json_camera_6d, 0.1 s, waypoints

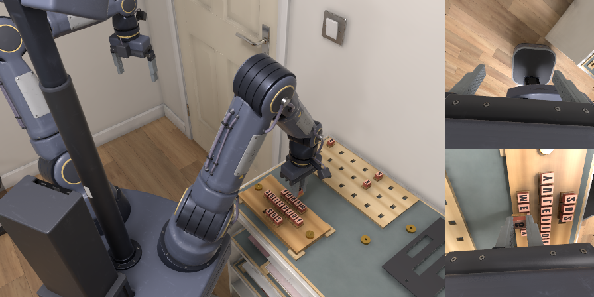R 219 119 1161, 6 73 68, -81 44 -39, 19. L -258 -227 1214, 5 73 68, 91 25 -33, 110. Base. Camera 984, -5 -73 -68
{"right": {"position": [0.219, 0.119, 1.161], "rotation": [0.584, 0.527, -0.617, -0.809, 0.438, -0.393], "gripper": 0.019}, "left": {"position": [-0.258, -0.227, 1.214], "rotation": [0.409, -0.639, 0.651, 0.911, 0.246, -0.331], "gripper": 0.110}, "base": [0.000, 0.000, 0.000]}

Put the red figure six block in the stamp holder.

{"right": {"position": [0.164, 0.121, 1.162], "rotation": [0.587, 0.531, -0.610, -0.808, 0.435, -0.399], "gripper": 0.000}, "left": {"position": [-0.258, -0.227, 1.214], "rotation": [0.409, -0.640, 0.650, 0.911, 0.245, -0.332], "gripper": 0.110}, "base": [0.000, 0.000, 0.001]}
